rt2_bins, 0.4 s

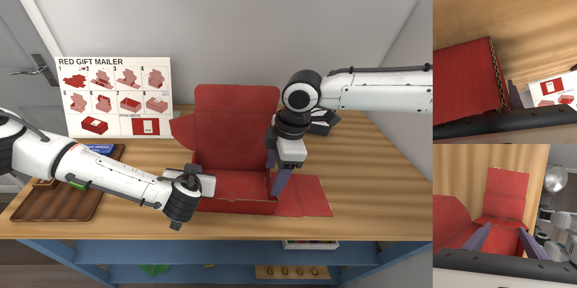R 465 -154 941, 0 0 -100, -100 6 0, 80. L 542 72 881, 79 2 -61, 7 99 13, 18. Base. Head 0 44. Camera 150 1 1370, 72 0 -69, 0 -100 0

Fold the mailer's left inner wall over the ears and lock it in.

0 128 128 128 128 128 128 95 128 128 131 108 130 129 238 128 128 128 128 128
